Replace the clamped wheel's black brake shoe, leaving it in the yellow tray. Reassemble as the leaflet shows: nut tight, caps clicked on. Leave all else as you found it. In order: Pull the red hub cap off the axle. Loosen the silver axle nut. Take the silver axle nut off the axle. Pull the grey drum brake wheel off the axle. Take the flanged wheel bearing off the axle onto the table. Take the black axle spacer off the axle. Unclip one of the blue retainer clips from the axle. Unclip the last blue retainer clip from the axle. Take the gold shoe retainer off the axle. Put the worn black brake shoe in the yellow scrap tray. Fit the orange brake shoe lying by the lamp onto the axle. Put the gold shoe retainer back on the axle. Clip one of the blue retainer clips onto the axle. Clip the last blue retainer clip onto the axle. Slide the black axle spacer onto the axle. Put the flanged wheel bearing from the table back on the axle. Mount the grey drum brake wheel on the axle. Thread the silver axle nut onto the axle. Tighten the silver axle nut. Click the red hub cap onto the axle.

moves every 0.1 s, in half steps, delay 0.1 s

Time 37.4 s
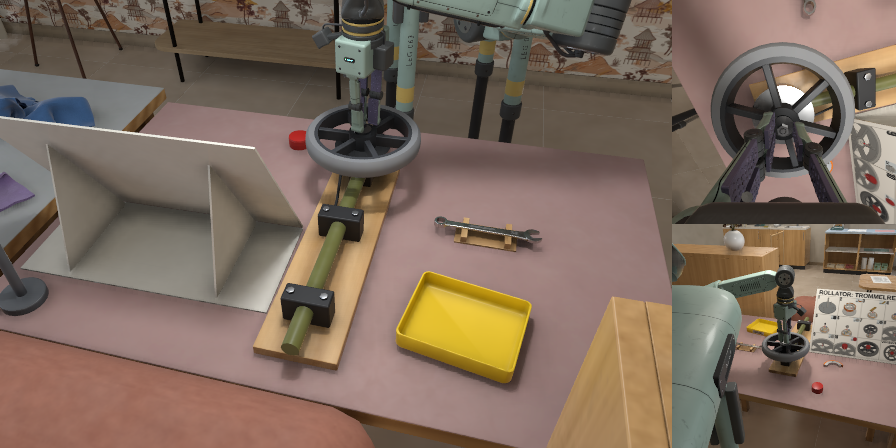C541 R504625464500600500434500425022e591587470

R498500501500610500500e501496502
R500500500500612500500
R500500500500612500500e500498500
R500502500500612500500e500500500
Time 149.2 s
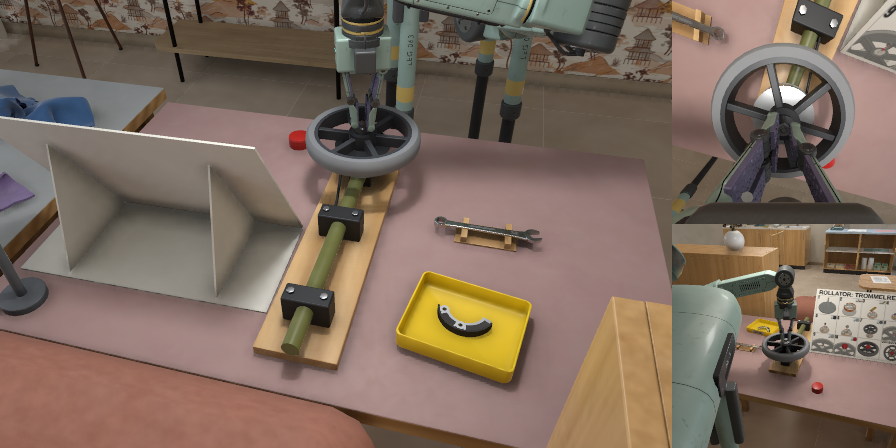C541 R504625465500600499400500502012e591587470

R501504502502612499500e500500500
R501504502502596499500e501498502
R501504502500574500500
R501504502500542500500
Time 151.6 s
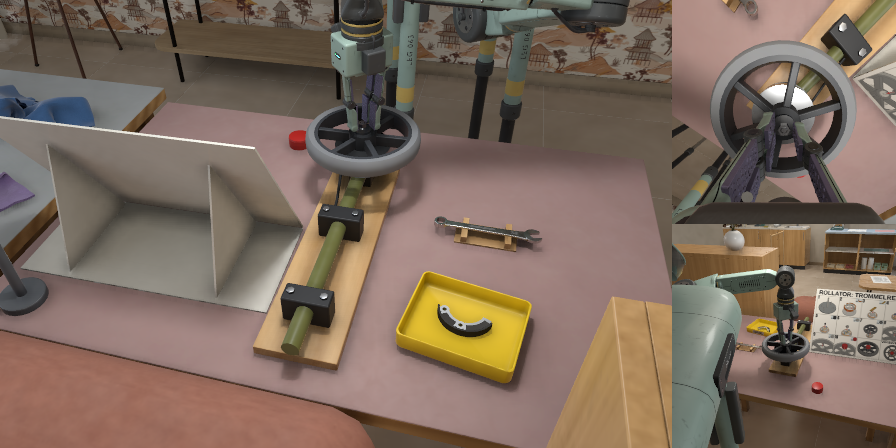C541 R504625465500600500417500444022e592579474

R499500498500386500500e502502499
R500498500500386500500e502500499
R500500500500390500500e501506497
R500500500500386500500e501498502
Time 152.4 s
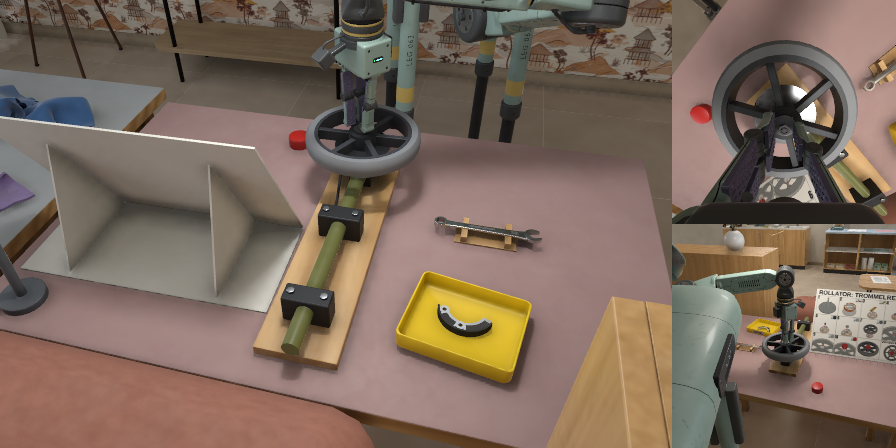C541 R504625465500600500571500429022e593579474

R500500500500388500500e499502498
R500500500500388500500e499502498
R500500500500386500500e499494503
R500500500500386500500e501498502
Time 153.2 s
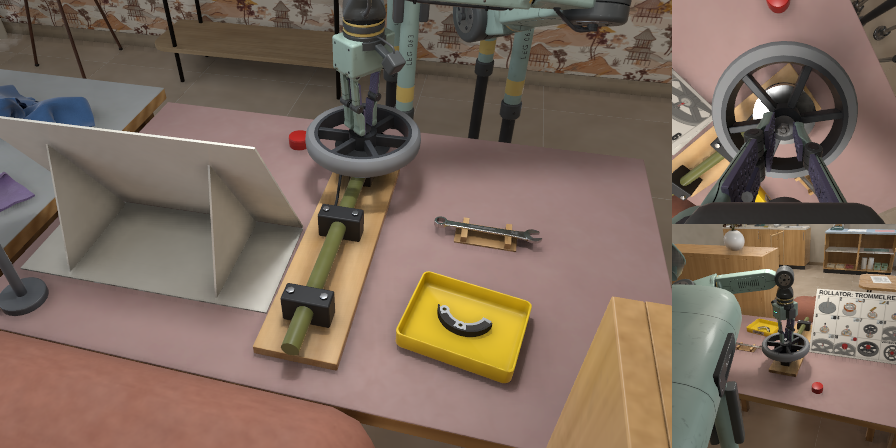C541 R504625465500600500573500569022e593579474

R500500500502458499500
hold
R500500500500498500500
R500500500
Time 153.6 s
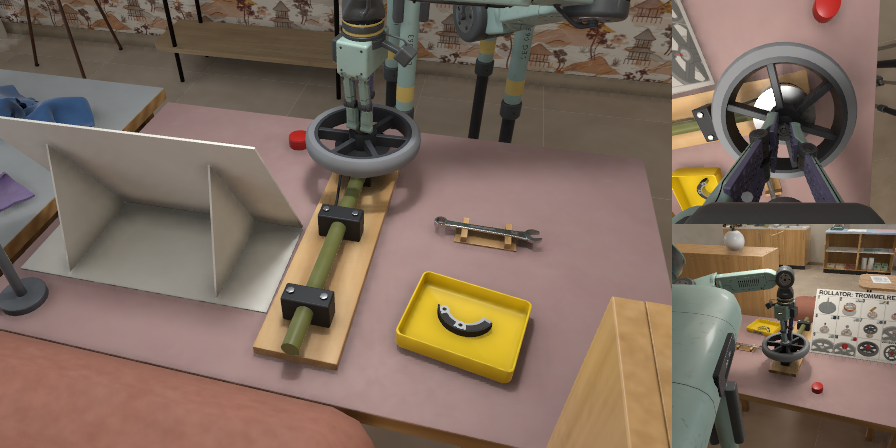C541 R504625465500600500544500590013e593577475

hold
hold
hold
R500500500500508500500
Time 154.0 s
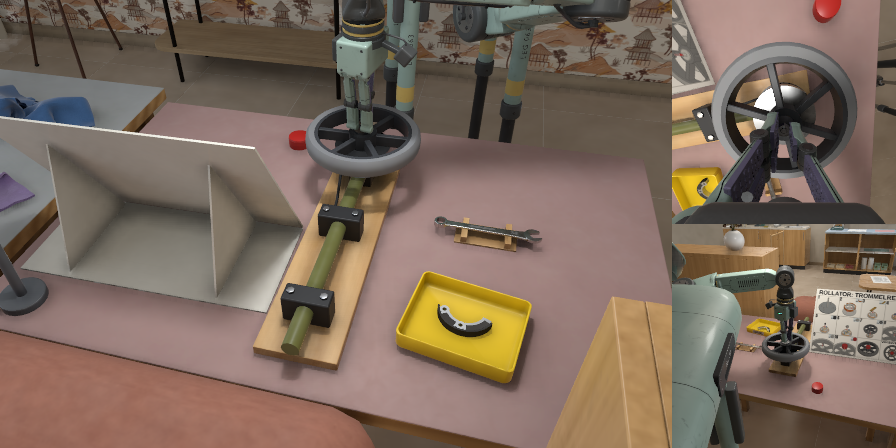C541 R504625465500600500544500590012e593577475

R500500500500546500500
R500500500500588500500e495538482
R499500498500608500500
R499500498501610502500
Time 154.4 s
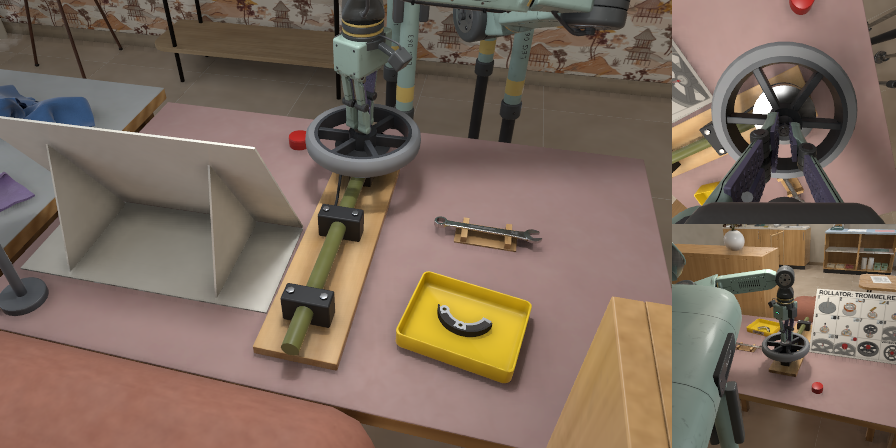C541 R504625465501600500571500570012e592581473

R499500498501612502500
R498500501500612500500e500512496
R498500501498612501500e500502500
R498500501500612500500e504496502
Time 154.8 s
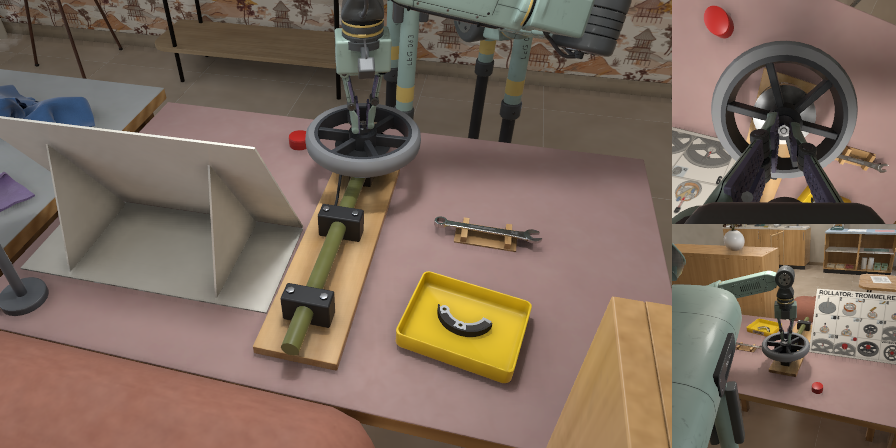C541 R504625464500600500600500495012e591587470

R498500501500612500500
R498500501500612500500e501496502
R498500501500610500500
R498500501500614500500e502492503
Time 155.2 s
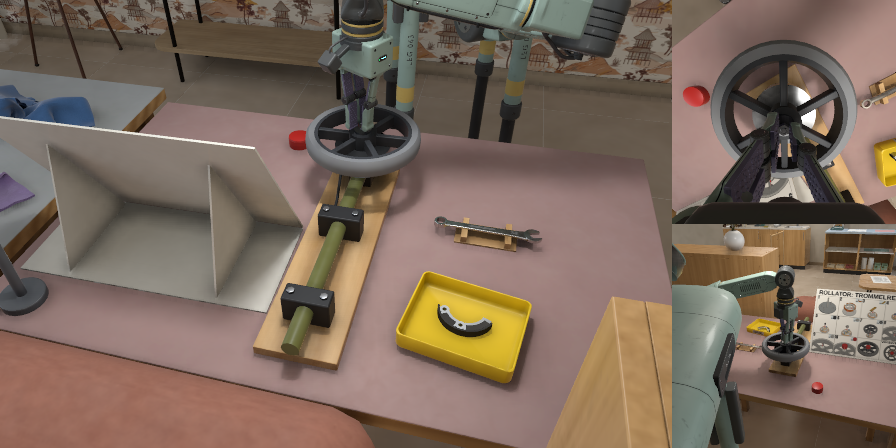C541 R504625465500600500556500417012e591588470

R498500501500614500500
R499500503500614500500e500500500
R501500502500612500500e500500500
R501500502500612500500e501494502
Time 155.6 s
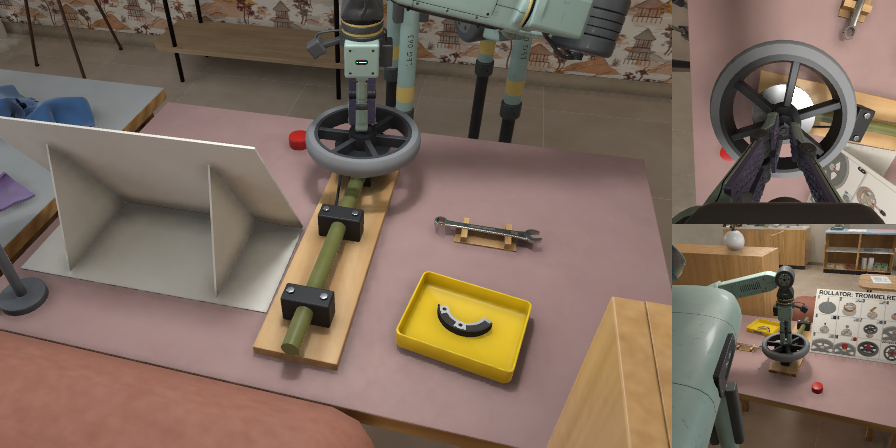C541 R504625465500600500486500401012e591588470

R501500502500614500500e500498500
R501500502500614500500e501496502
R501500502500614500500e501498502
R501500502500612500500e499506498
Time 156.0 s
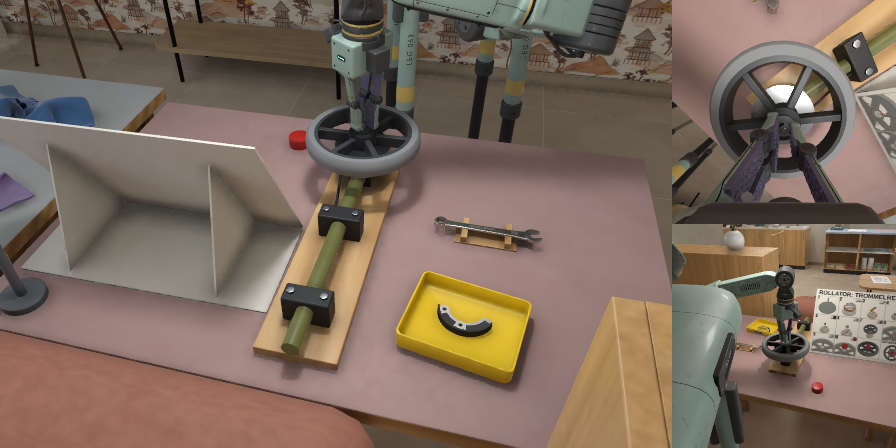C541 R504625465500600500412500452012e591587470

R501500502500614500500e500502500
R501500502500612500500e500500500
R500500500500614500500e501496502
R500500500500610500500
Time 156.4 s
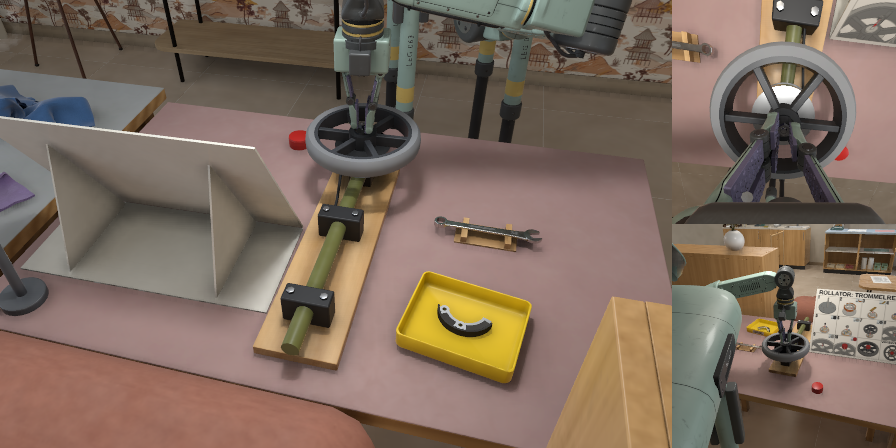C541 R504625465500600500406500533012e591587470

R500500500500592500500e502502499
R500500500500574500500e503488505
R500500500500542500500
R500500500500514500500
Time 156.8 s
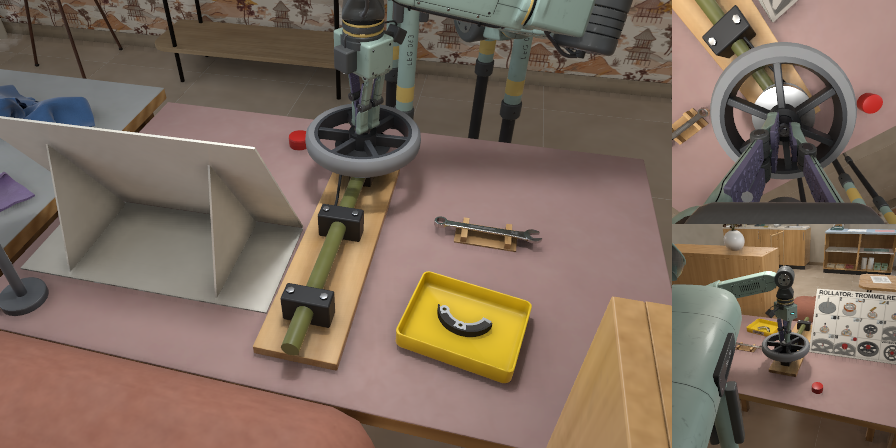C541 R504625465500600500440500580012e591587470

hold
hold
R500500500500500500510
hold
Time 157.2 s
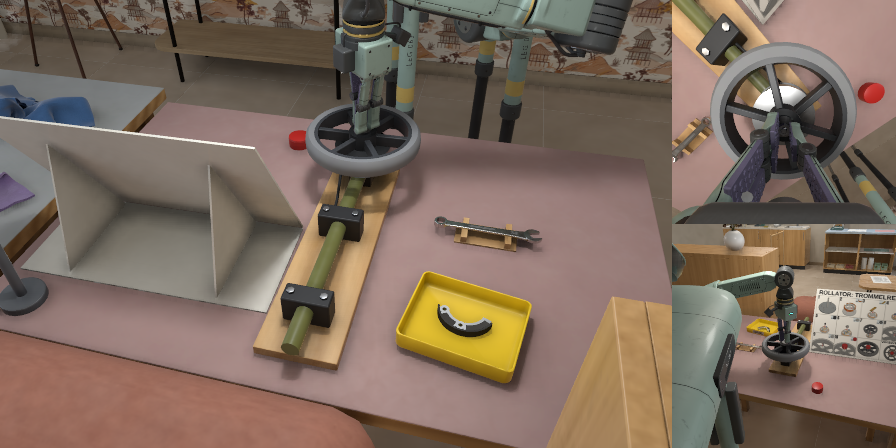C541 R504625465500600500445500583012e592587471

hold
hold
R500500500499474498500
R500500500499430498500
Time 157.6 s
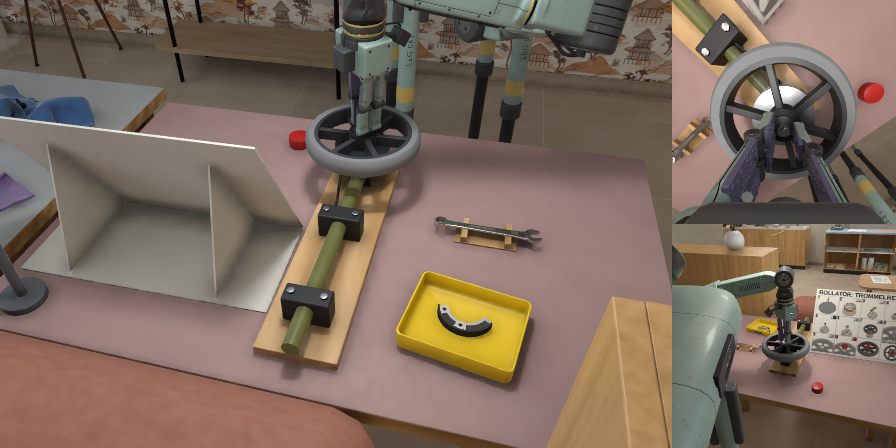C541 R504625465500600500445500583022e592587471

R500500500500400500500
R498500501501390502500
R498500501500388500500e505476511
R500498500500388500500e503482508
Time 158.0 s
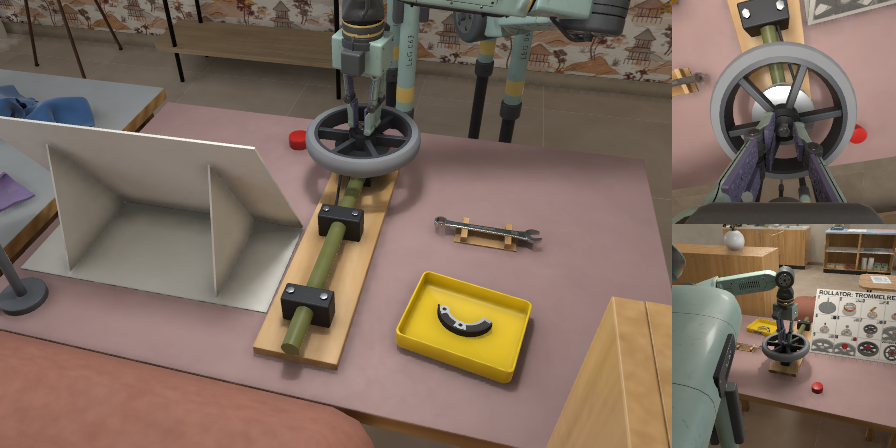C541 R504625465500600500403500525022e592580474

R499500498500386500500e501496502
R500500500500386500500e501496502
R500500500500386500500e500502500
R500498500500388500500e501498502
